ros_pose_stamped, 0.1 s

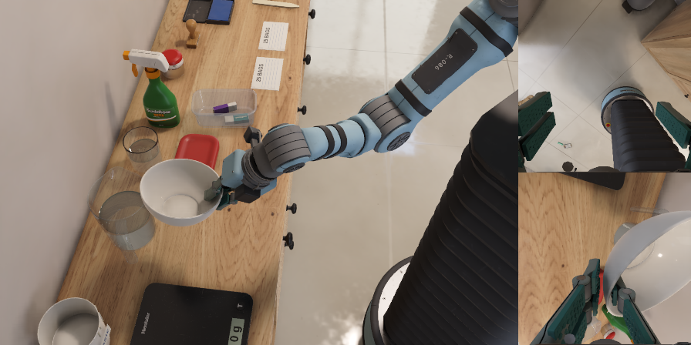R 534 -390 181, 32 -47 -82, 70 -47 54, 12. L 553 212 201, 0 0 -100, 0 -100 0, 120. Camera 795 98 991, -35 -48 -80, -79 61 -2
right_pose: {position: {x: 0.5345, y: -0.3902, z: 0.1810}, orientation: {x: 0.855, y: 0.423, z: 0.040, w: 0.297}}
right_gripper: {position: 0.0119}
left_pose: {position: {x: 0.5528, y: 0.2119, z: 0.2008}, orientation: {x: -1.000, y: 0.000, z: 0.000, w: 0.001}}
left_gripper: {position: 0.1200}

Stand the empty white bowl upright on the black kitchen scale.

right_pose: {position: {x: 0.5704, y: -0.3591, z: 0.1948}, orientation: {x: 0.796, y: 0.521, z: 0.045, w: 0.305}}
right_gripper: {position: 0.0001}
left_pose: {position: {x: 0.5521, y: 0.2122, z: 0.2011}, orientation: {x: -1.000, y: 0.000, z: 0.000, w: 0.000}}
